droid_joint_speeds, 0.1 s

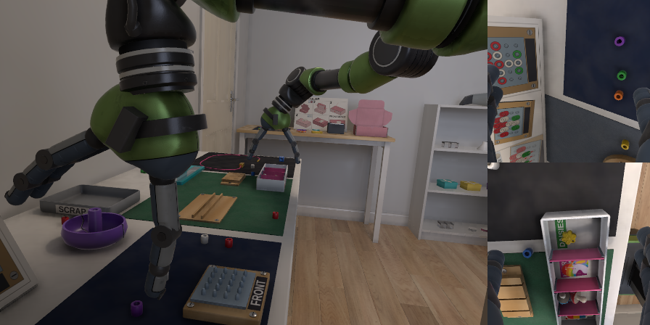R joints 51 0 87 36 -66 115, 386 -506 58, 0 0 -100, -100 -9 0, 126, tips 0 -75 146, 12 73 147, -12 74 147. L joints 8 -9 105 -1 -106 -8, 450 265 106, 50 0 -87, -87 0 -50, 126, tips 0 75 145, 12 -74 147, -12 -74 147. Torso joints 775. Base. Camera 257 520 233, 21 -96 -19, -97 -22 4

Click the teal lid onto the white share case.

[-0.50, 0.19, -0.22, -0.17, 0.30, 0.45, 0.13, 0.000, 0.037, -0.001, 0.000, -0.027, -0.001, 0.000, -0.036, -0.001, 0.00, 0.01, -0.01, 0.00, 0.00, 0.00, 0.00, 0.000, 0.000, 0.000, 0.000, 0.000, 0.000, 0.000, 0.000, 0.000, 0.000, 0.000, 0.000, 0.00]
